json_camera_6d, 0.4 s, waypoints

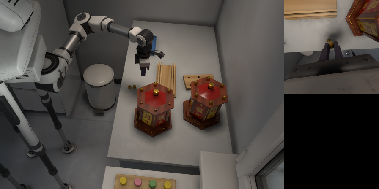R 5 -118 1308, -3 63 78, 8 77 -63, 17. Base. Camera 1102, 3 -63 -78
{"arm": {"position": [0.005, -0.118, 1.308], "rotation": [0.996, -0.045, 0.076, 0.083, 0.774, -0.627], "gripper": 0.017}, "base": [0.000, 0.000, 0.000]}

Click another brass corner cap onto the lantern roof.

{"arm": {"position": [0.071, -0.078, 1.168], "rotation": [0.998, 0.059, -0.001, -0.046, 0.774, -0.631], "gripper": 0.000}, "base": [0.000, 0.000, 0.000]}
